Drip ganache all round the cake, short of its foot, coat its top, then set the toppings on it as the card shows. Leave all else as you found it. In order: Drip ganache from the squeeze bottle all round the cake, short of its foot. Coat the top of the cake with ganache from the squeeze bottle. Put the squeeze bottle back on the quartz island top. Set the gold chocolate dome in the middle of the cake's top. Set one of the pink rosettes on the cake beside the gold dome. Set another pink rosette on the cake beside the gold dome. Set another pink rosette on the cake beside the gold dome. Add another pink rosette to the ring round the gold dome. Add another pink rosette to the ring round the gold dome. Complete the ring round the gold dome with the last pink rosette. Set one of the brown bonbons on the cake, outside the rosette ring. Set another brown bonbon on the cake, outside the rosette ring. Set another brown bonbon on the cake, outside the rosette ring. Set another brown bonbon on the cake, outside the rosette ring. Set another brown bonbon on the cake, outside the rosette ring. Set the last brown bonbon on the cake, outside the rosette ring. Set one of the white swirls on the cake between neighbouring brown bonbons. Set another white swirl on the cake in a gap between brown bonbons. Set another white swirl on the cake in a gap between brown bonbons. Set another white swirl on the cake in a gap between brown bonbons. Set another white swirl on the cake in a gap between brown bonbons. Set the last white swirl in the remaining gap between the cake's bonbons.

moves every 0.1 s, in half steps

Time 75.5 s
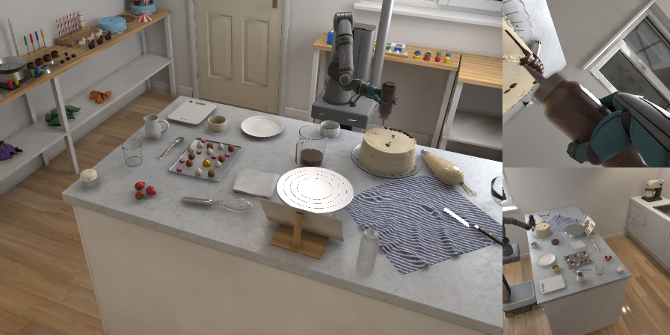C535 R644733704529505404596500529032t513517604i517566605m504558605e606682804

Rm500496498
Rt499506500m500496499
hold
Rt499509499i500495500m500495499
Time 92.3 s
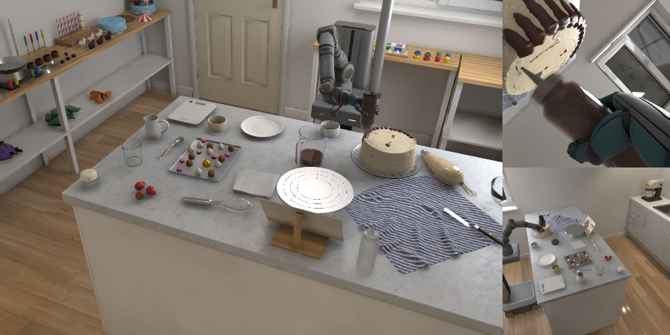C535 R620733681529505404596500529031t513517604i518566605m504557604e586693788

Rt500506500m500498499
Ri499496500
Rt500509499i499495500m500497499
Rt500517496i499490499m500495498
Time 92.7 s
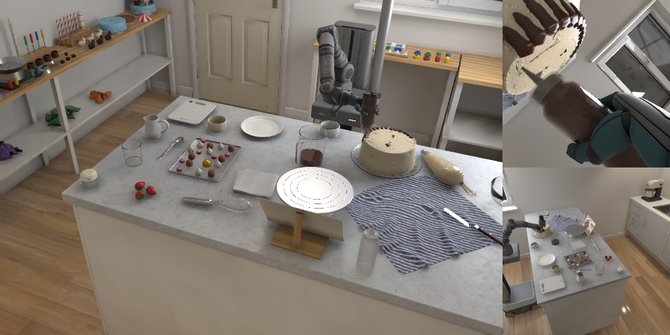C535 R620733681529505404596500529032t513517604i518566605m504557604e586693788

Rt501522495i499487498m500493498
Rt501521495
hold
Rt501518496
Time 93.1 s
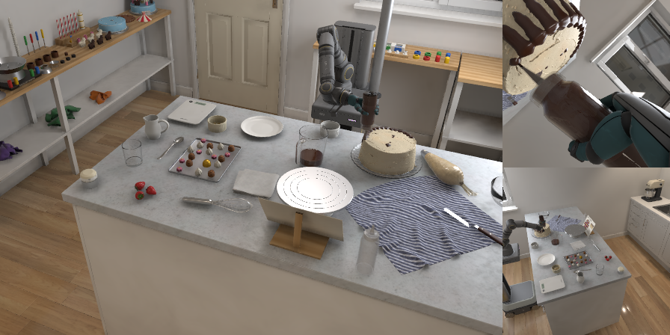C535 R620733681529505404596500529028t513520603i517564604m503556604e586693788

hold
hold
hold
hold
